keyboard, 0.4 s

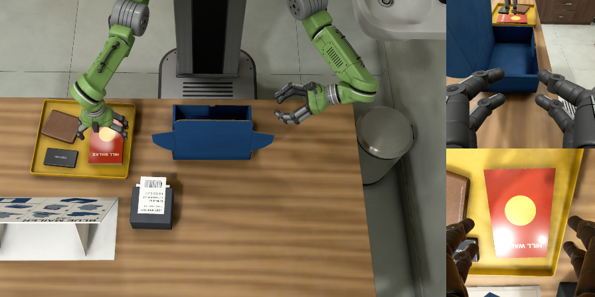R -307 1504 700, 0 100 0, 100 0 2, 115, tips 19 -65 147, 18 66 147, -18 66 147, -18 -66 147. L 232 1427 758, -89 46 -2, -1 1 100, 40, tips 18 28 146, 18 -28 147, -18 -28 147, -18 28 147. Base. Camera 2399, 4 92 40, 100 -4 0

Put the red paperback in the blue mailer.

R> a1 f47 s1 x6 thumb 0 -2 -1 index 0 -1 -1 middle 0 1 -1 ring 0 0 -1
